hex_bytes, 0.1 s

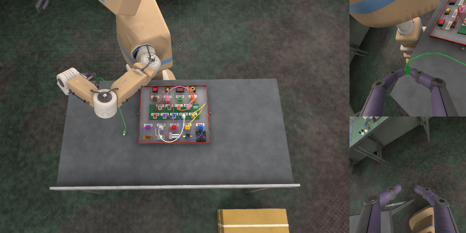R -756 1154 1063, -55 80 -23, 23 41 88, 27, tips 0 -22 146, 0 22 146. L -421 1208 641, 24 81 54, 52 36 -77, 7, tips 0 11 145, 0 -12 146. Base. Camera 1437, 0 94 34, 100 0 0

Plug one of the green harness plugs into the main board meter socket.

800800800800800800C898008008008008008008C37CE87081E8BC75DFFF800800800800800800800800800
